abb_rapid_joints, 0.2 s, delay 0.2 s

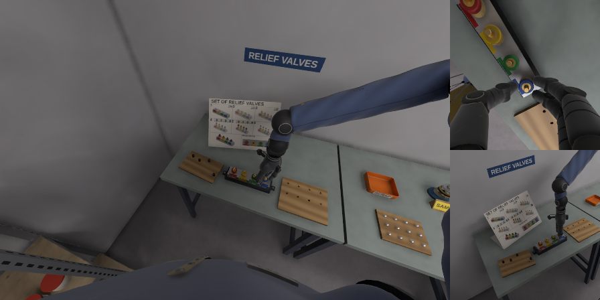R joints 97 33 -125 121 -60 -11 -137, 586 -147 82, 1 0 -100, 66 -75 0, 28, tips 0 -26 177, 15 25 179, -15 25 178. Torso joints 862. Base. Camera 134 3 823, 64 8 -77, 12 -99 0
MoveAbsJ [97.4,32.5,-125.3,121.4,-59.7,-10.7,-137.0], vmax, fine, tool0;
g_MoveTo 28.3;
Set_thumb [0.0,-25.8,176.5];
Set_index [15.2,24.8,178.5];
Set_middle [-15.2,25.2,177.8];
Set_torso [862.4];
Set_base [0.0,0.0,0.0];

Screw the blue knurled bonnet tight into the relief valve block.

MoveAbsJ [98.0,32.3,-126.4,121.4,-58.5,-10.4,-157.8], vmax, fine, tool0;
Set_thumb [0.0,-25.9,176.5];
Set_index [15.2,24.2,178.4];
Set_middle [-15.2,25.3,177.8];
Set_base [-0.1,0.0,0.0];
